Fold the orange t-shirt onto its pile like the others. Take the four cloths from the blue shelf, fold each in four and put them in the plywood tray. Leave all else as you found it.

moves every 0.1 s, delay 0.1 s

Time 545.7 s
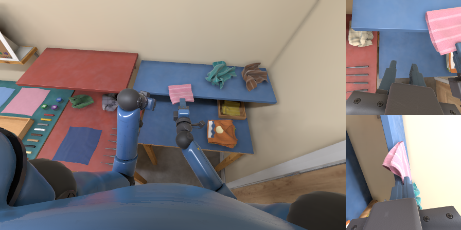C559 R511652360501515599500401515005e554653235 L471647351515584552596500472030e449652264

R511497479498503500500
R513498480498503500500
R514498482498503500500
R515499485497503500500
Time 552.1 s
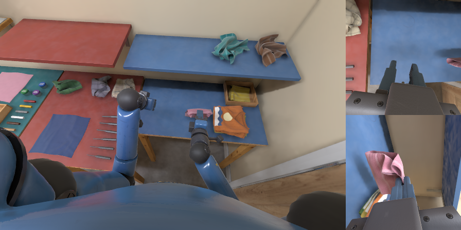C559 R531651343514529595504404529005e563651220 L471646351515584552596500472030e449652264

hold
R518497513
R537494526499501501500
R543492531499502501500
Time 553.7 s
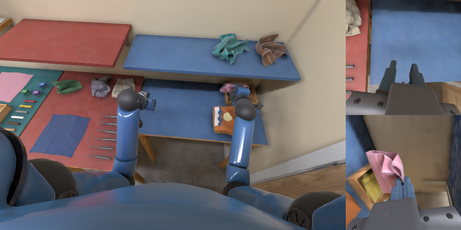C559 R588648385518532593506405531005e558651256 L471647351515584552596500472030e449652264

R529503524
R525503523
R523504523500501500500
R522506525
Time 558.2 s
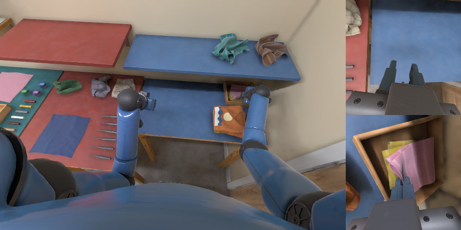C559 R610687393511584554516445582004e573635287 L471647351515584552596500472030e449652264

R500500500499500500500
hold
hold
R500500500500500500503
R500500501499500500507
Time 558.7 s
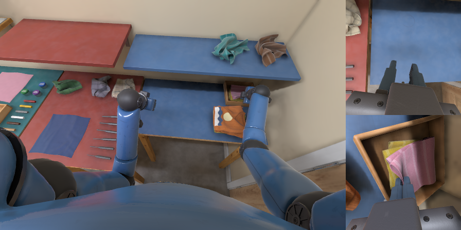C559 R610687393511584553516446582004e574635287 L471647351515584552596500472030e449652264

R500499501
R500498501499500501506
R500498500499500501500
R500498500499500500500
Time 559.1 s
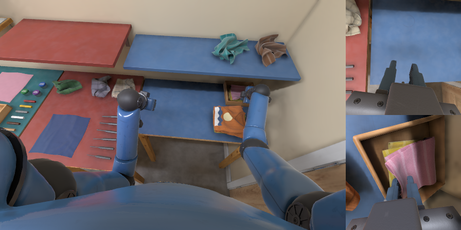C559 R610687393510585552517447583018e574634288 L471647351515584552596500472030e449652264

R500497498502500499500
R499494497505500499500
R499490495506500499500
R498486494507500499500
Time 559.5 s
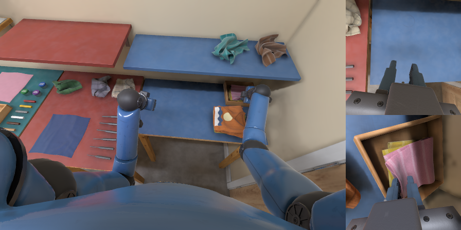C559 R610685392511583554516445582018e573636286 L471647351515584552596500472030e449652264

R498485492507500499500
R498485491507500498503
R496484491509499498500
R494484491510499498500
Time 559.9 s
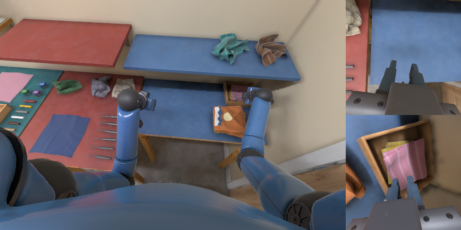C559 R609679389513577563515436575018e571641279 L471647351515584552596500472030e449652264

R492483489511499498500
R490482487511499498500
R488482484511499498500
R487482483511500499500
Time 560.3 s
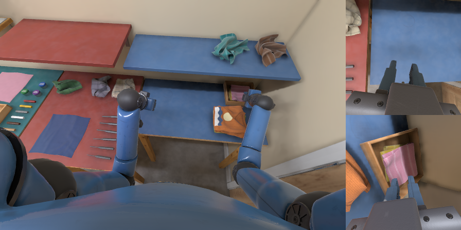C559 R605670383514564576511423563021e565648265 L471647351515584552596500472030e449652264

R484481480508501503500
R481480476504502506505
R478480471503503508500
R475480468503504508507
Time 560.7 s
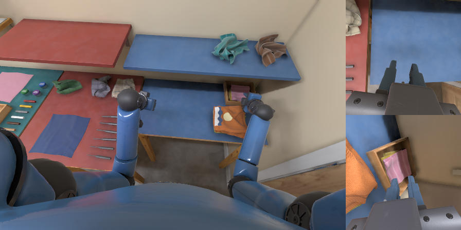C559 R599663375513556582515418555021e561651256 L471647351515584552596500472030e449652264

R474481467503503508500
R474482468503503508500
R477484472503503509500
R480486477502504509504
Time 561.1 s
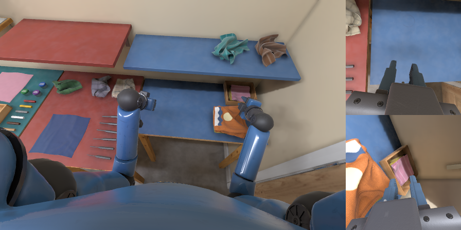C559 R587654360511554584528418549028e555653242 L471647351515584552596500472030e449652264

R483488483500506510500
R486490487498507511500
R487491489497508512500
R488492489496509512504
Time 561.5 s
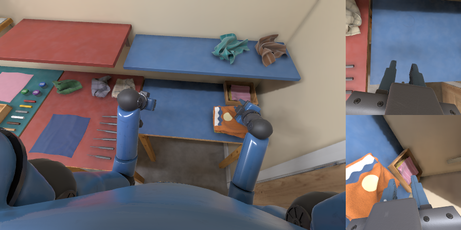C559 R580648352510555583545423545032e552653236 L471647351515584552596500472030e449652264

R488492490496509512500
R489492492497508512500
R491493493497508512500
R492495494497508512504
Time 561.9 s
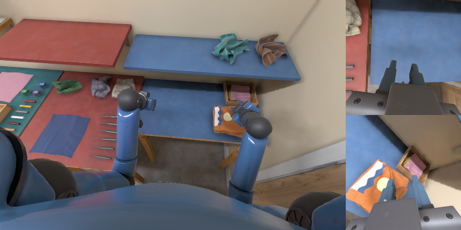C559 R574644347510561578566437541036e553653237 L471647351515584552596500472030e449652264

R493496496497509512500
R495497498497508511500
R497498499498504507500
hold
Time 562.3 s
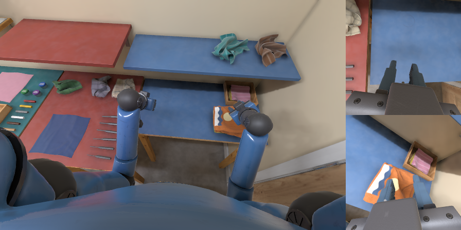C559 R571643346508566574580451534040e554653240 L471647351515584552596500472030e449652264

hold
hold
R500497500e500497500 L500496500e500497500
R500492500e500491500 L500491500e500491500
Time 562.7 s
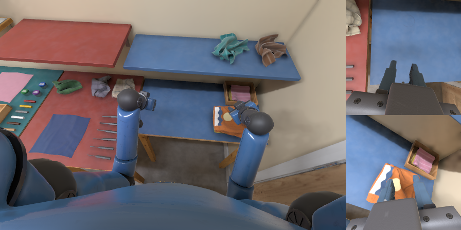C559 R571643345508567574581452535040e554653240 L471647351515584552596500472030e449652264

R500485500e500485500 L500485500e500485499
R500480500e500481501 L500481500e500481500
R500476499e501480503 L500476500e501479503
R500475499e501480504 L500475499e501479504
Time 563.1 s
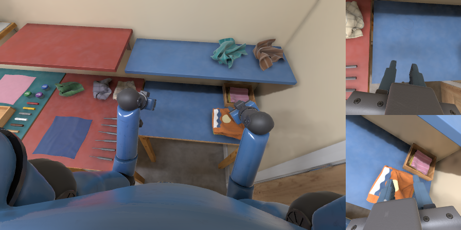C559 R571642346508567574581452535040e554654241 L471646351515584552596500472030e449653264

R500478500e500480502 L500477500e500480502
R500480501e500480501 L500480500e500480500
R500480500e500480500 L500480500e500480500
R500479500e500480500 L500480500e500480500
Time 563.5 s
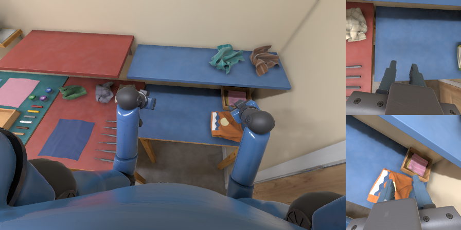C559 R571641346508567574581452535040e554654242 L471645351515584552596500472030e449653265

R500479500e500480500 L500479500e500480500
R500481500e500480499 L500481500e500480499
R500481500e500480499 L500481500e500480498
R500480500e500480500 L500480500e500480499
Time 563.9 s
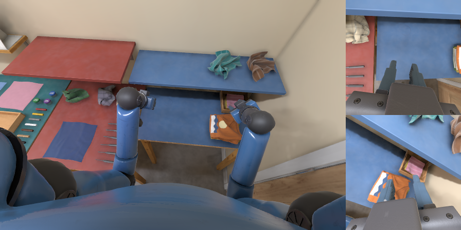C559 R571641346508567574581452535040e554653242 L471645351515584552596500472030e449652265

R500480500e500480500 L500480500e500480499
R500479499e500480500 L500479500e500480500
R500480499e500480500 L500480500e500480500
R500481500e500480500 L500481500e500480499
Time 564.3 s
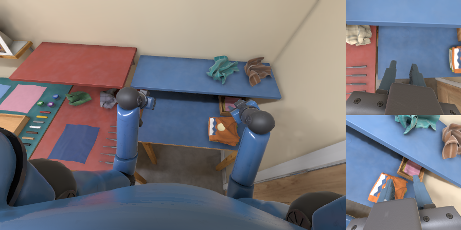C559 R571641345508567574581452535040e554653242 L471645351515584552596500472030e449652265

R500483500e499480498 L500483499e499481497
R500487500e499481495 L500487499e499482494
R500493500e499488496 L500493500e499489496
hold
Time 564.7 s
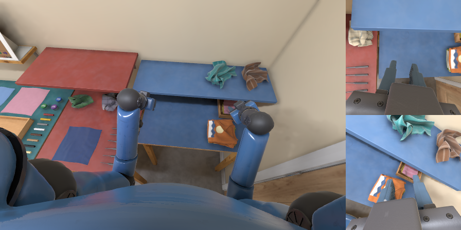C559 R571643346508567574581452535040e554653240 L471647351515584552596500472030e449652264

hold
hold
R500499500
hold
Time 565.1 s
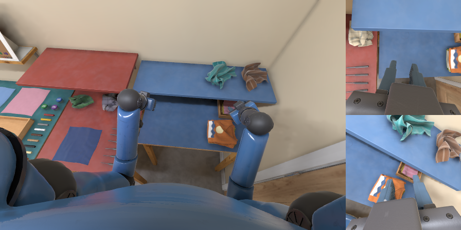C559 R571643346508567574581452535040e553653240 L471647351515584552596500472030e449652264

R501499504499501501500 L504498500501501500500
R504498512497502503500 L512496500502501500500
R507497523495503506500 L522494502503502499500
R510494534494505509500 L532494505505504499500
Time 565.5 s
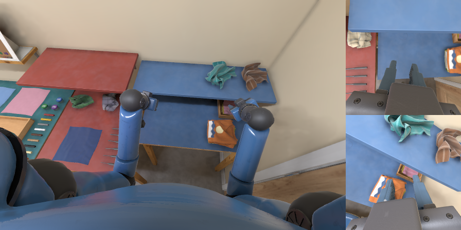C559 R573642351506570571584457534040e556652250 L477645352517582554596500470030e451652265

R512490539493505510503 L539494506505504499500
R513487538492505510500 L542494507505504498500
R513484536492505509500 L543494506505504498500
R513482534491505508500 L543494505506504498500
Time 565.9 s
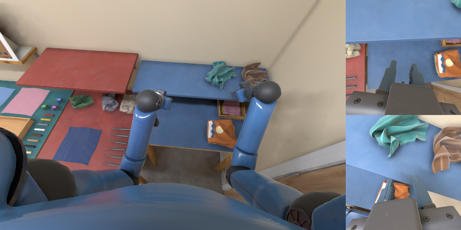C559 R578637368501578562592475531040e562645274 L495643354522578559594501465030e455651266

R512482532491505507504 L543494506506504497500
R511484531492504506500 L544495508506504497500
R510489530492503505500 L544494510506503496500
R509494529492502504500 L543494512506503496500
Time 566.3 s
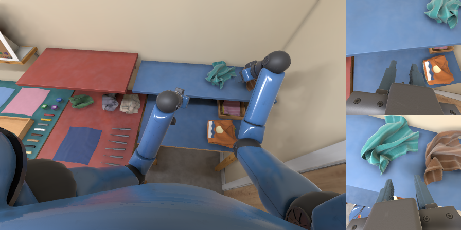C559 R583631381497585552595487528044e568635290 L512641358527572564592501460030e459650269

R507497527493501503500 L542496514506503496500
R505499525493500502500 L542498514505502497500
R503501522494500502500 L542501514504502498500
R502503520495500502500 L541503514504503498500
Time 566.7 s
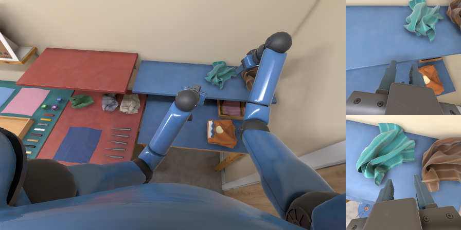C559 R586631394493591541596495528044e572620305 L534640364533564569590500457030e469646275

R501506519495501501500 L540506514503503498500
R499509517495501500500 L540508516503502498500
R497515516495500500503 L540509517502502499500
R496521515495500500500 L538510518502503499500
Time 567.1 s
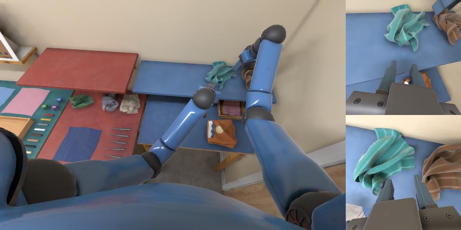C559 R586635402492594533596499528044e572611311 L552643371537561570589500454030e478641280

R496523512496501500500 L532510517502502499497
R495521508497500499500 L524508514501501499500
R496514504498500499500 L514505508501501500497
L505502503
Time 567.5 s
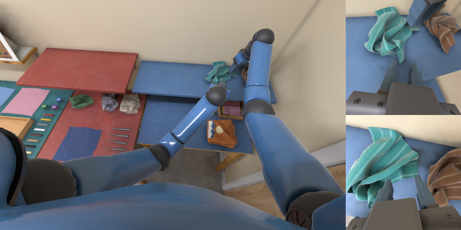C559 R584644406492596528596500528047e571608313 L563647377539559571588500452027e483637283

hold
hold
R500500499
hold
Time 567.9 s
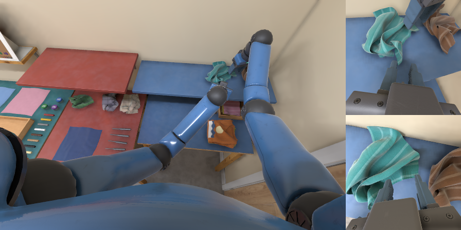C559 R584645406493596528596500527047e571608314 L564647378539559571587500451027e484637285

hold
hold
hold
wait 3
L499499499
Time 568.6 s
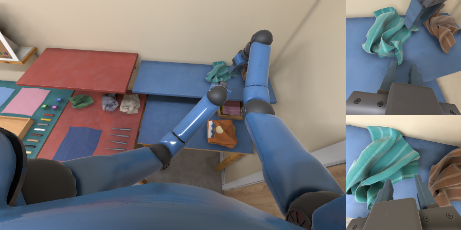C559 R584645406493596528596500527047e571608314 L563647377539559571587500451027e484637284

hold
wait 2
R499505502 L503503505
R499510503500501500500 L505506509
R500512504500502500500 L505507510
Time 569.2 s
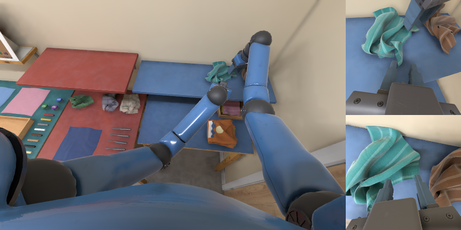C559 R584647407493596528596500527047e571608314 L564649379539559571587500451027e485636286

R500512504500502500500 L505506510
R499510503500502500500 L504505509
R499508503501502500500 L503504507
R499506502501502500500 L502502504500500499500
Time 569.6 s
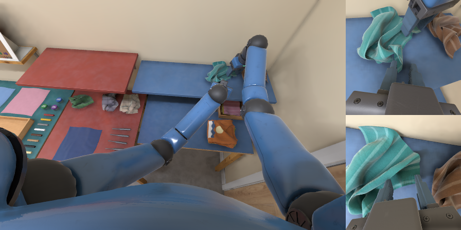C559 R583652408493596528597500524047e570607314 L566651383539559571587500451027e486634287

R499505501500502500500 L501501502500500499492
R499504501
R500502501500501501500
R500500500500501501497
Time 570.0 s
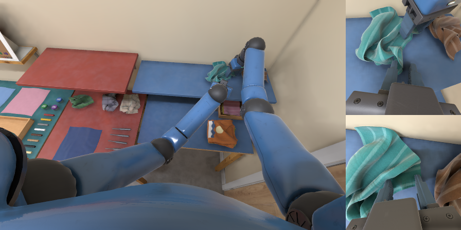C559 R583654409494596528598500522047e570607314 L567652384540559571587499451019e487633288

R500500500500501500496
R500500500500500500509
L500500499500500500491
R500499499500500500490
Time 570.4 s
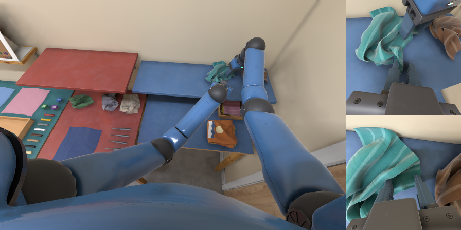C559 R583654409493596528598501521043e570607315 L567652384540559571587499451010e487633288

R500499499500500500503 L500500500500500500490
hold
hold
hold
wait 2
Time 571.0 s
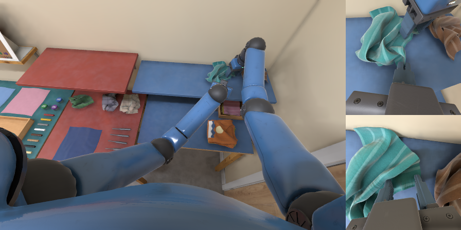C559 R583654409493596528598501521046e570607314 L567652384540559571587499451002e487633288

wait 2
R500500500
R500502500
hold
R499502499
R499503499
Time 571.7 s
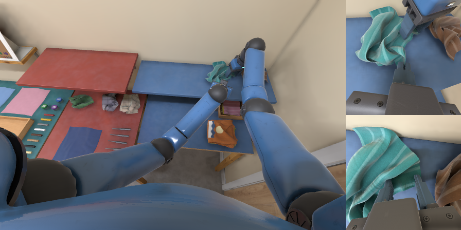C559 R583655409493596528598501521046e570607314 L567652384540559571587499451002e487633288

R500503500
R500503500500500500493
R500504500
hold
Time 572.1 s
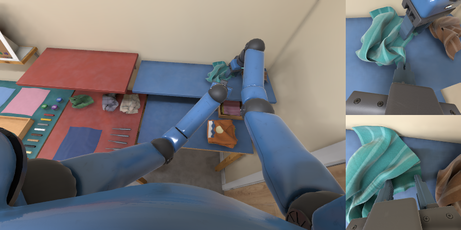C559 R584655409494596529598500521046e570607315 L567652384540558571587499451002e487633289

R500504500500500500504
hold
hold
R500504500500500500493
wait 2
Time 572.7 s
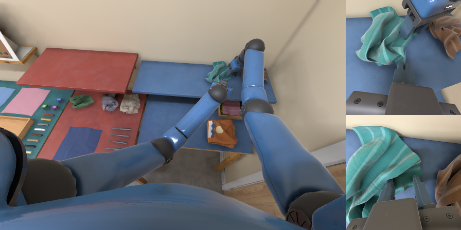C559 R583655409494595529598500521039e570607315 L567652384540559571587499451002e487633289

hold
hold
hold
R500504500499500500493
hold
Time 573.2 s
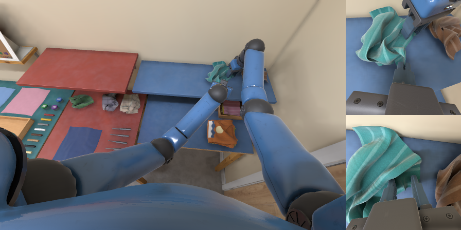C559 R583655409494595529598500521032e570607314 L567652384540559571587499451002e487633289

hold
hold
R500504500500500500493
hold
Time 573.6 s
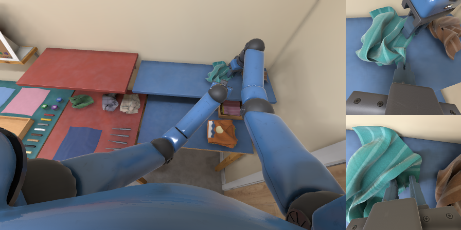C559 R583655409494596529598500521019e570607315 L567652384540559571587499451002e487633289

hold
hold
R500504500500500500494
hold
R500505499
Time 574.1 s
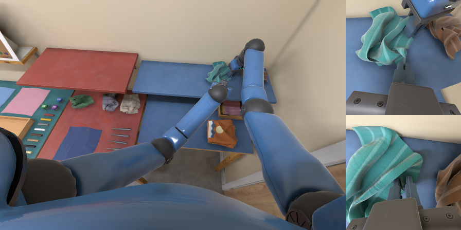C559 R583655409494595529598500521013e570607315 L567652384540559571587499451002e487633289

hold
R500505500499500500495
hold
R500504499
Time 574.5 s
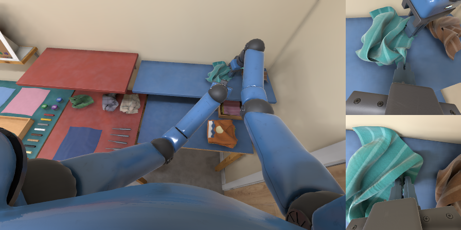C559 R584655409494596529598500521007e570607315 L567652384540559571587499451002e487633289

hold
R500504500500500500495
hold
hold
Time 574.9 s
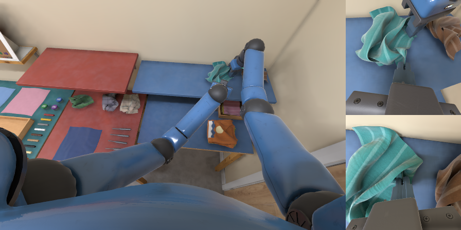C559 R584655409494595529598500521002e570607314 L567652384540559571587499451002e487633289

hold
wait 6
R498496498500501501500 L497495500500501501500
R497487495501502501500 L493488499500501502500
R495475491503502501500 L489483497500502504500
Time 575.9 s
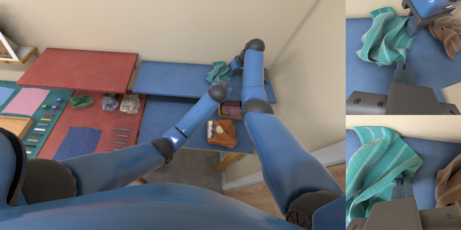C559 R583654409494595529598500520002e570608314 L566651384540559570587500451002e487633288

R493467485504502502500 L484479494500504505500
R492466479505503502500 L479477492501505506500
R493468476506505501500 L476477491502505508500
R492473478508506500500 L472477492504506509500
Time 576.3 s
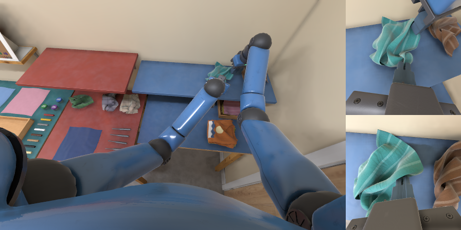C559 R580642402493593536599501516002e568616309 L559642382539561569584506446002e484635288

R490479481510505500500 L469478493506506510500
R485484482511505500500 L466482492506506512500
R480487480510504500500 L464487490506507513500
R476490478509503500500 L463491487506507513500
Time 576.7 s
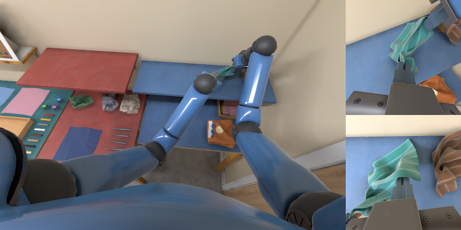C559 R576632393496587549600499508002e565627300 L546633378536562570576523440002e479638286

R472492477508503500500 L462494484506507513500
R471495475507503500500 L463497483505507513500
R471498474506502500500 L464500484504507513500
R472502474504502500500 L465502484504506513500
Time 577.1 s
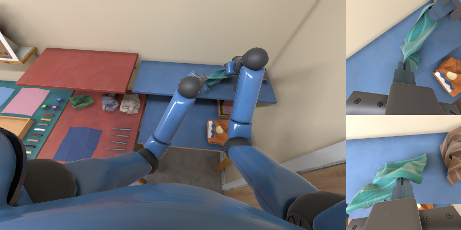C559 R562628382499579561600499503002e557638287 L528630371532563571560545434002e470644280

R473506475503502501500 L467503484504506513500
R473510475502502501500 L467505484504506513500
R474513474500502501500 L468506485503506512500
R475517474498503501500 L468507486503506512500
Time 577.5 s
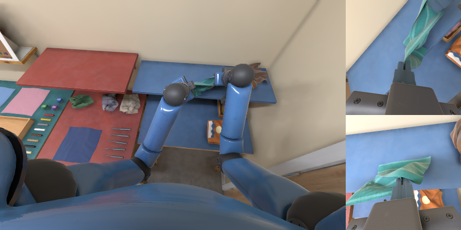C559 R549631370500576565600500500002e551645275 L513632363527564572543559432002e462649272

R476520476497503501500 L468507487503506512500
R476521477498503500500 L468508487503505511500
R476520477499504499500 L467509487503504511500
R476519477500504499500 L466510486503504511500
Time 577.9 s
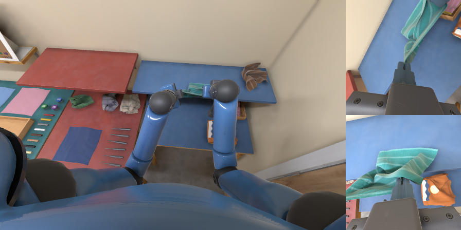C559 R538639359501578563600503496002e547649264 L500636357523565572525568431002e454652263

R475517477501504498500 L466511485502503511500
R475515477501503497500 L465511485502503512500
R475514477503503497500 L465512485502503512500
R475513477504502497500 L465514484501502511500
